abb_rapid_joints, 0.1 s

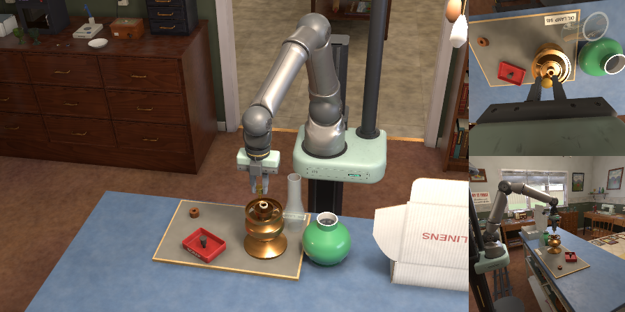R joints 9 19 -8 95 3 66 -18, 526 -137 223, 0 -1 -100, 1 100 -1, 21. Torso joints 532. Camera 1695 131 1184, -79 -22 -58, -23 97 -7
MoveAbsJ [8.9,19.3,-8.5,95.0,2.7,65.8,-17.6], vmax, fine, tool0;
g_MoveTo 20.9;
Set_torso [532.1];

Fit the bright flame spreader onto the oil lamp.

MoveAbsJ [8.1,19.9,-8.1,95.3,2.9,64.8,-16.5], vmax, fine, tool0;
g_MoveTo 0.4;
